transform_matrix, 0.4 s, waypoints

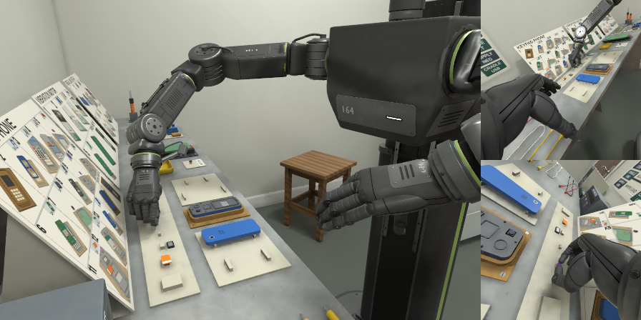R 568 -169 5, 0 0 -100, 42 91 0, 1, tips 14 28 90, 16 46 91, 5 37 60, -8 34 53, -18 33 48. L 389 200 136, -9 -41 -91, -76 62 -21, 81, tips 13 10 103, 18 -89 104, 3 -90 105, -11 -90 102, -24 -88 86. Base. Camera 704 434 353, -47 -81 -34, -86 51 -3
right matrix: -0.909 0.417 0.002 0.568 0.417 0.909 0.004 -0.169 -0.001 0.004 -1.000 0.005; gripper: 0.001; thumb: 0.014 0.028 0.090; index: 0.016 0.046 0.091; middle: 0.005 0.037 0.060; ring: -0.008 0.034 0.053; little: -0.018 0.033 0.048
left matrix: -0.646 -0.758 -0.090 0.389 -0.668 0.619 -0.413 0.200 0.369 -0.207 -0.906 0.136; gripper: 0.081; thumb: 0.013 0.010 0.103; index: 0.018 -0.089 0.104; middle: 0.003 -0.090 0.105; ring: -0.011 -0.090 0.102; little: -0.024 -0.088 0.086
base: 0.000 0.000 0.000

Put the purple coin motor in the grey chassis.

right matrix: -0.909 0.417 0.003 0.556 0.417 0.909 0.004 -0.168 -0.001 0.004 -1.000 0.032; gripper: 0.000; thumb: 0.014 0.031 0.089; index: 0.016 0.044 0.091; middle: 0.005 0.037 0.058; ring: -0.008 0.035 0.051; little: -0.018 0.034 0.046
